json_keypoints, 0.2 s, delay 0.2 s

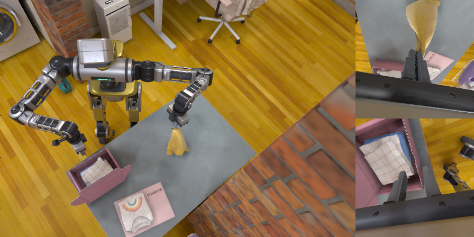R 442 -94 172, 14 5 -99, -83 -54 -15, 30. L 334 369 282, 18 -11 -98, 79 61 8, 2. Base. Camera 881 282 1546, -42 7 -90, 0 100 8
{"right": {"points": [424.8, -100.3, 290.6, 462.4, -80.3, 175.6, 420.8, -107.3, 168.3]}, "left": {"points": [311.9, 381.8, 399.2, 342.4, 375.4, 282.8, 325.3, 362.2, 281.1]}, "base": [0.0, 0.0, 0.000]}

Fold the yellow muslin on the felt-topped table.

{"right": {"points": [430.9, -93.4, 290.5, 467.4, -71.6, 175.5, 427.1, -100.7, 168.2]}, "left": {"points": [302.4, 326.1, 406.8, 332.1, 317.8, 290.4, 316.0, 306.0, 288.9]}}
